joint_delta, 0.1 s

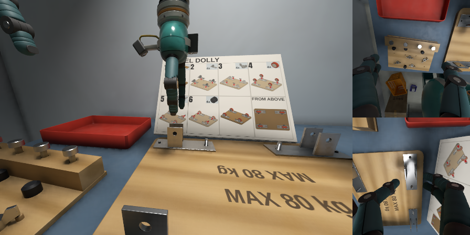R joints 124 34 -78 94 101 -90 86, 448 47 117, 1 -2 -100, 100 2 1, 49, tips 0 -33 145, 12 33 146, -12 33 147. L joints 109 104 -53 134 -59 99 -30, 328 292 208, 0 0 -100, 0 -100 0, 126, tips 0 75 145, 12 -74 147, -12 -74 147. Torso joints 399. Base. Camera 190 12 155, 96 12 -25, 13 -99 0

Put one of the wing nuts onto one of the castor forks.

R504501504499505494500501t500500500i500500500m500500500 B500500500
